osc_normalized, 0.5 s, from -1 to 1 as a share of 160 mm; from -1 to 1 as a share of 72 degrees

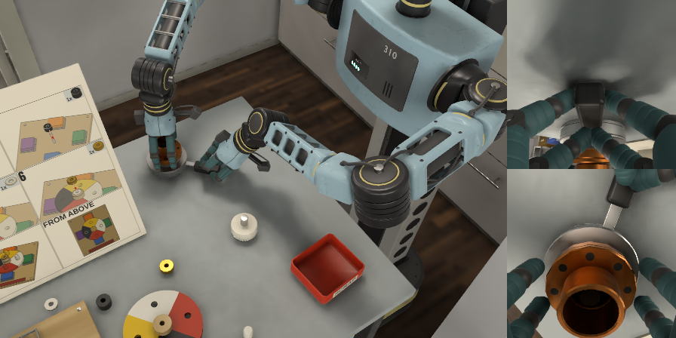R 540 -198 51, 0 0 -100, 43 90 0, 76, tips 19 -46 131, 19 46 131, -19 46 131, -19 -46 131. L 465 -120 26, 41 -46 -79, 74 67 0, 16, tips 19 15 130, 19 -18 131, -19 -5 130, -19 5 130. Camera 796 586 945, -35 -54 -77, -85 52 2

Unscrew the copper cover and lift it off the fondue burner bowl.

[-0.002, 0.001, -0.004, 0.000, 0.000, 0.000, 0.04, 0.000, 0.073, -0.001, 0.000, -0.091, 0.000, 0.000, -0.085, 0.000, 0.000, 0.091, 0.001, 0.000, 0.000, 0.000, 0.000, 0.000, 0.000, 0.97, 0.000, 0.000, 0.000, 0.000, 0.000, 0.000, 0.000, 0.000, 0.000, 0.000, 0.000, 0.000]
